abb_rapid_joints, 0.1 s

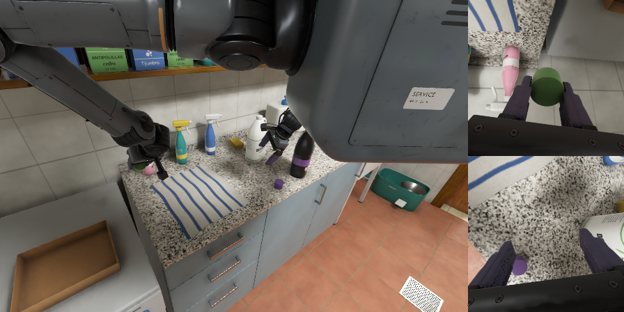R joints 70 14 -105 86 -41 -25 -133, 480 69 1031, 27 36 -89, 92 18 35, 94. L joints 61 98 -120 125 8 -59 106, 303 554 1089, 47 52 -71, -61 77 16, 42. Torso joints 672. Base. Camera -313 271 1513, 84 -6 -53, -5 -100 5
T_ROB_R: MoveAbsJ [69.8,13.8,-104.9,86.3,-41.2,-24.7,-132.8], vmax, fine, tool0;
T_ROB_R: g_MoveTo 94.0;
T_ROB_L: MoveAbsJ [60.9,98.3,-119.8,125.0,8.0,-58.9,105.7], vmax, fine, tool0;
T_ROB_L: g_MoveTo 41.9;
Set_torso [671.7];
Set_base [0.0,0.0,0.0];

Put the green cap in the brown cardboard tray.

T_ROB_R: MoveAbsJ [69.4,8.7,-108.0,77.5,-51.7,-18.5,-133.7], vmax, fine, tool0;
T_ROB_L: MoveAbsJ [58.2,98.5,-122.0,119.7,7.9,-56.0,110.2], vmax, fine, tool0;
T_ROB_L: g_MoveTo 32.4;
